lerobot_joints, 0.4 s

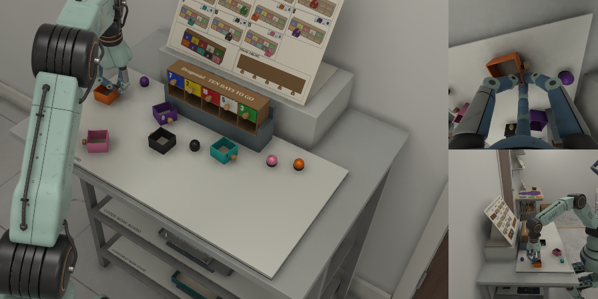R joints -37 25 74 -9 69 76, 473 324 842, 1 0 -100, 80 -60 0, 0, tips 0 -9 146, 7 4 146, -7 4 146. Torso joints 60. Base. Camera -250 -589 1732, 57 43 -70, 63 -78 3
{"j1.pos": -36.7, "j2.pos": 25.2, "j3.pos": 74.2, "j4.pos": -8.7, "j5.pos": 69.3, "j6.pos": 76.1, "grip.pos": 0, "thumb_x.pos": 0.0, "thumb_y.pos": -8.6, "thumb_z.pos": 145.7, "index_x.pos": 7.1, "index_y.pos": 4.1, "index_z.pos": 145.6, "middle_x.pos": -6.8, "middle_y.pos": 4.1, "middle_z.pos": 145.7, "t1.pos": 60.1, "forward.pos": 0.0, "left.pos": 0.0, "turn_left.pos": 0.0}

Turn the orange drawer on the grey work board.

{"j1.pos": -37.1, "j2.pos": 24.3, "j3.pos": 70.8, "j4.pos": -8.5, "j5.pos": 73.6, "j6.pos": 66.6, "grip.pos": 0, "thumb_x.pos": 0.0, "thumb_y.pos": -0.9, "thumb_z.pos": 141.6, "index_x.pos": -2.0, "index_y.pos": -1.3, "index_z.pos": 139.9, "middle_x.pos": 2.9, "middle_y.pos": -1.5, "middle_z.pos": 139.8, "t1.pos": 60.1, "forward.pos": -0.2, "left.pos": 0.0, "turn_left.pos": 0.0}
